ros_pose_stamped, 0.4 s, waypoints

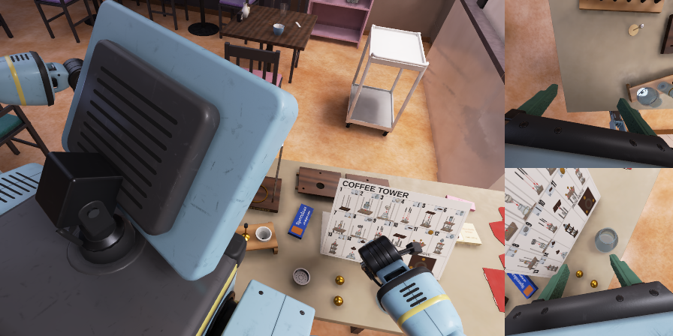R 396 -474 217, 38 -30 -88, -61 -80 1, 75. L 376 436 360, 0 0 -100, 0 -100 0, 110. Base. Camera -72 -247 993, 62 25 -74, 42 -91 5
right_pose: {position: {x: 0.3960, y: -0.4742, z: 0.2172}, orientation: {x: 0.918, y: -0.309, z: 0.236, w: 0.082}}
right_gripper: {position: 0.0750}
left_pose: {position: {x: 0.3758, y: 0.4358, z: 0.3598}, orientation: {x: 1.000, y: 0.001, z: 0.002, w: 0.000}}
left_gripper: {position: 0.1100}
base: {forward: 0.0000, left: 0.0000, turn_left: 0.000}

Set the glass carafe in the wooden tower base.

right_pose: {position: {x: 0.3990, y: -0.5494, z: 0.1411}, orientation: {x: 0.884, y: -0.360, z: 0.277, w: 0.112}}
left_pose: {position: {x: 0.3759, y: 0.4358, z: 0.3598}, orientation: {x: 1.000, y: 0.001, z: 0.002, w: 0.000}}
base: {forward: 0.0000, left: -0.0002, turn_left: 0.000}
